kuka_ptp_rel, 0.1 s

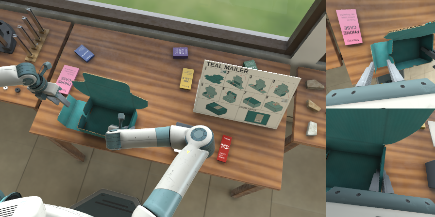R joints 81 23 -108 124 43 -87 110, 547 -60 38, 48 -1 -88, -3 -100 0, 9. L joints 112 52 -124 113 105 -59 51, 554 263 144, 0 -22 -97, -2 -97 22, 48. Torso joints 686. Base. Camera 175 -322 1368, 36 10 -93, 25 -97 0

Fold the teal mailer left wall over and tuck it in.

R: GRIP(0.0)
L: PTP_REL {A1 -1.53, A2 0.46, A3 0.39, A4 -0.42, A5 -1.00, A6 0.36, A7 -0.46}
L: GRIP(59.0)
